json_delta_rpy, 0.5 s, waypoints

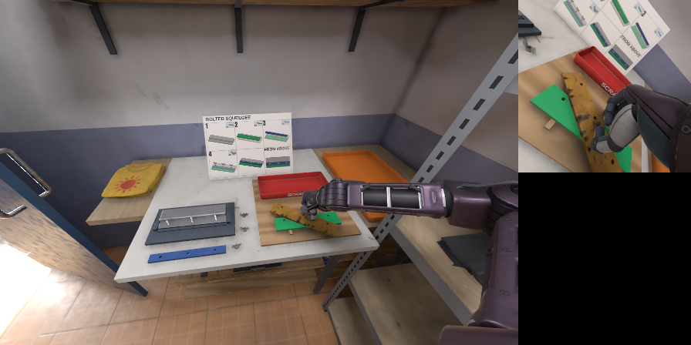R 494 -230 78, 0 0 -100, 100 0 0, 0, tips 14 18 91, 16 28 73, 5 24 63, -7 27 58, -17 33 50. Base. Camera 136 -15 557, 78 -11 -62, -14 -99 0

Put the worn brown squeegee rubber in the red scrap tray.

{"arm": {"position": {"x": 0.5, "y": -0.6, "z": -0.1}, "rotation": {"roll": -0.1, "pitch": -0.8, "yaw": -0.3}, "grip": 1.00, "thumb": {"thumb_x": -0.4, "thumb_y": -27.0, "thumb_z": 12.8}, "index": {"index_x": 1.6, "index_y": 60.0, "index_z": 31.6}, "middle": {"middle_x": -1.4, "middle_y": 64.1, "middle_z": 42.4}, "ring": {"ring_x": -3.0, "ring_y": 61.7, "ring_z": 44.4}, "little": {"little_x": -7.1, "little_y": 50.4, "little_z": 38.3}}, "base": {"forward": 0.0, "left": -0.1, "turn_left": 0.0}}
